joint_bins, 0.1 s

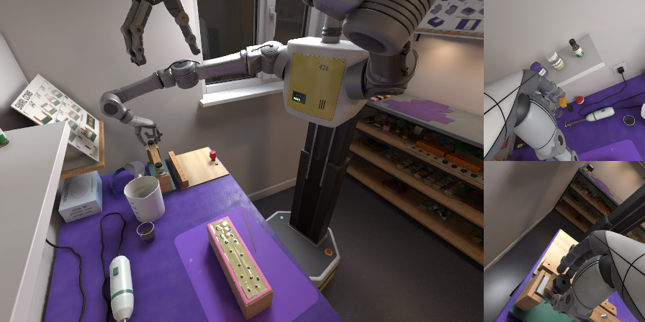R joints 66 56 -77 28 -81 112 -4, 601 -526 145, 1 1 -100, -97 23 -1, 34, tips 15 26 134, 26 76 136, 7 76 135, -11 43 71. L joints 111 39 -63 89 79 -97 73, 676 -5 606, 0 0 -100, -100 0 0, 104, tips 9 10 133, 25 -112 135, 6 -113 135, -11 -113 131. Torso joints 886. Base. Camera 893 461 687, -54 -61 -58, -74 67 -1

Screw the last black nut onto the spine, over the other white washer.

130 129 124 136 122 126 114 73 128 130 128 128 125 128 128 125 128 128 128 128 128 128 128 128 128 128 128 255 128 128 128 128 128 128 128 128 128 128 128 128 128 128 128 128
